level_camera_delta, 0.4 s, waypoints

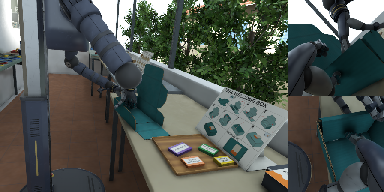R -88 392 1034, -32 92 -24, 25 32 91, 96, tips 29 -10 121, 24 141 101, 8 154 100, -16 147 95, -40 123 85. L -69 382 1167, 58 60 -55, -33 80 51, 59, tips 16 -46 116, 12 -121 113, -2 -119 123, -15 -122 115, -32 -112 97. Base. Camera 1234, 3 28 96, 99 -11 0

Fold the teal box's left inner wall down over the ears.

R499500502500499500500t500501500i501502498m502502497r500500500l500500500 L502503495526516519501t503501501i499500500m501501500r501500500l500500500 B500500500
